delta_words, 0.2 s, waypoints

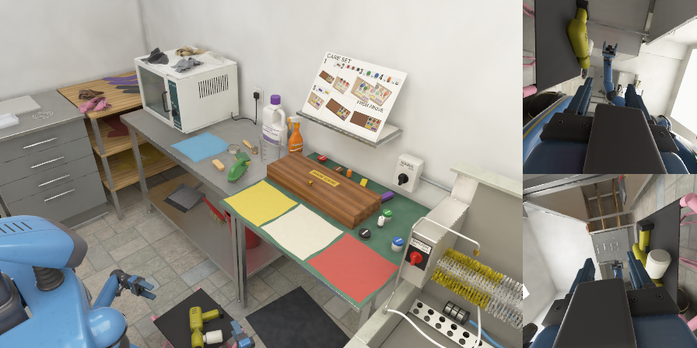R -122 1510 1015, -46 0 89, 0 100 0, 60. L -543 1510 1212, 90 0 -44, 0 -100 0, 60. Base. Camera 1949, 0 56 83, 100 0 0

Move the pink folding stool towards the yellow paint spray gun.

R down 21 L down 21 B500500500
